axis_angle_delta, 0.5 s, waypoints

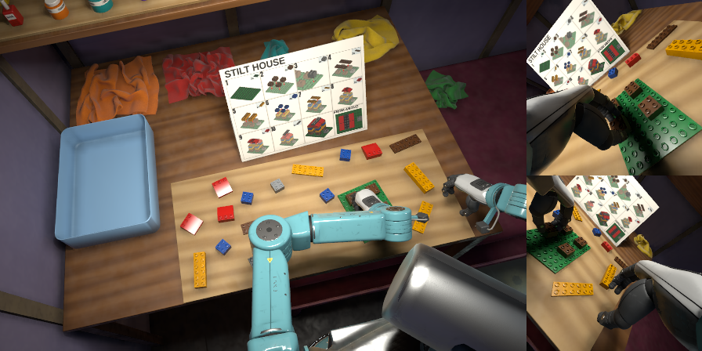R 427 -303 881, 0 0 -100, 98 18 0, 47, tips 15 15 124, 24 78 125, 6 78 125. L 466 -75 828, 0 -1 -100, -98 -19 0, 25, tips 14 -27 124, 23 -67 125, 5 -67 125. Base. Camera 114 217 1851, 46 -4 -89, -20 -98 -7

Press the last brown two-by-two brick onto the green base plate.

right position: 0.0 0.0 0.0; rotation: 0.14 -0.71 0.69 0.5; gripper: 4.8; thumb: 0.0 0.0 0.0; index: 0.0 0.0 0.0; middle: 0.0 0.0 0.0
left position: -0.1 -0.3 -0.9; rotation: 0.11 -0.18 0.98 0.2; gripper: 1.1; thumb: 0.3 -3.7 -1.6; index: -0.2 2.0 -0.7; middle: 0.0 1.9 -0.8
base: 0.0 0.1 0.0
